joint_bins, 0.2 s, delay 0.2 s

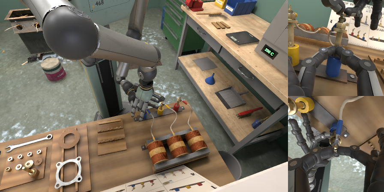R joints 91 12 -125 107 -55 -6 -108, 394 -44 128, -4 1 -100, 34 -94 -2, 4, tips 0 -13 129, 23 79 145, 0 9 131, -23 78 145. L joints -9 -3 -63 47 67 44 131, 376 -35 63, 94 -28 19, -30 -95 10, 0, tips 0 7 144, 23 -93 137, 0 -5 147, -23 -93 137. Torso joints 894. Base. Camera 728 -372 762, -46 44 -77, 67 74 3

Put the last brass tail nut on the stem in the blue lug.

127 128 127 127 129 127 127 0 128 128 128 128 128 128 128 128 128 128 128 128 128 128 128 128 128 128 128 1 128 128 128 128 128 128 128 128 128 128 128 128 128 128 128 128
